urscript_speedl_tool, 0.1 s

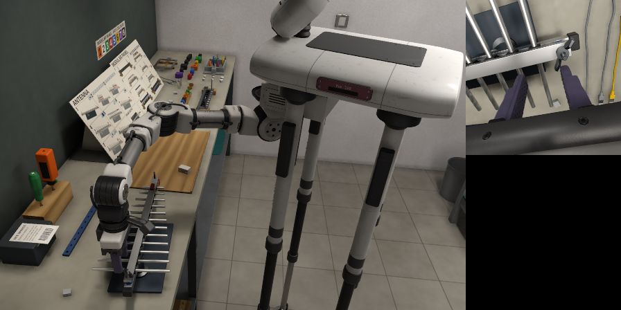R -255 780 715, 0 100 -1, -1 -1 -100, 45. Base. Camera 917, 2 53 85, 100 -4 0

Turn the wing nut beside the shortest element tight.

speedl(in_tool([0.058, -0.038, -0.003, -0.01, -0.01, -0.49]), a=5)
rq_move(153)
set_base([0.000, 0.000, 0.00])
